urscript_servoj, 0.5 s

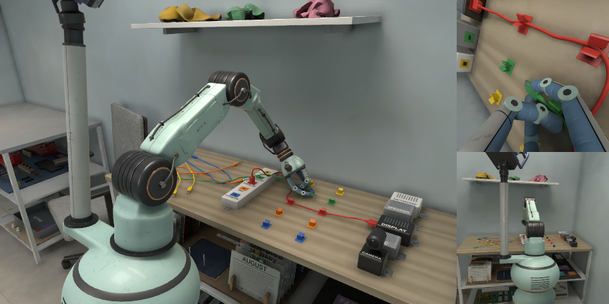R joints 1 49 78 129 -60 130, 548 -185 18, -7 -68 -73, 9 73 -68, 22, tips 0 29 103, 11 -2 145, -16 4 148. Torso joints 228. Base. Camera -478 -604 622, 73 57 -37, 60 -80 -3
servoj([0.0240, 0.8610, 1.3688, 2.2442, -1.0448, 2.2641])
rq_move(216)
set_thumb([0.000, 0.029, 0.103])
set_index([0.011, -0.002, 0.145])
set_middle([-0.016, 0.004, 0.148])
set_torso([0.228])
set_base([0.000, 0.000, 0.0000])

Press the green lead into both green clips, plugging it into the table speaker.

servoj([0.0193, 0.8699, 1.3633, 2.2441, -1.0517, 2.2653])
rq_move(243)
set_index([-0.006, 0.000, 0.137])
set_middle([0.001, 0.000, 0.140])
set_base([0.000, 0.000, -0.0001])
